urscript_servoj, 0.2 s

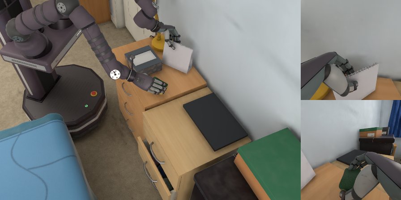R joints -22 59 -42 94 148 38 -99, 761 -104 67, 45 54 -71, 88 -42 23, 67, tips 16 2 139, 21 80 140, 4 87 141, -13 94 136, -27 80 121. L joints -15 50 -8 77 100 -41 -36, 782 132 134, 54 -21 -82, -37 -93 -1, 15, tips 15 -27 139, 21 -56 140, 4 -56 141, -13 -55 137, -28 -54 121. Torso joints 409. Camera 1047 -1048 1169, -20 59 -78, 94 33 0
servoj([-0.3891, 1.0217, -0.7371, 1.6447, 2.5891, 0.6642, -1.7211]) # right
rq_move(106) # right
set_thumb([0.016, 0.002, 0.139]) # right
set_index([0.021, 0.080, 0.140]) # right
set_middle([0.004, 0.087, 0.141]) # right
set_ring([-0.013, 0.094, 0.136]) # right
set_little([-0.027, 0.080, 0.121]) # right
servoj([-0.2694, 0.8664, -0.1402, 1.3526, 1.7469, -0.7096, -0.6266]) # left
rq_move(223) # left
set_thumb([0.015, -0.027, 0.139]) # left
set_index([0.021, -0.056, 0.140]) # left
set_middle([0.004, -0.056, 0.141]) # left
set_ring([-0.013, -0.055, 0.137]) # left
set_little([-0.028, -0.054, 0.121]) # left
set_torso([0.409])

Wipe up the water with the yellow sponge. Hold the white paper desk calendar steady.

servoj([-0.3231, 1.0060, -0.7234, 1.5771, 2.4843, 0.6401, -1.6569]) # right
rq_move(140) # right
set_thumb([0.015, 0.007, 0.139]) # right
set_middle([0.004, 0.083, 0.141]) # right
set_ring([-0.013, 0.092, 0.136]) # right
set_little([-0.027, 0.081, 0.121]) # right
rq_move(254) # left
set_thumb([0.015, -0.032, 0.139]) # left
set_index([0.021, -0.055, 0.140]) # left
set_middle([0.004, -0.054, 0.140]) # left
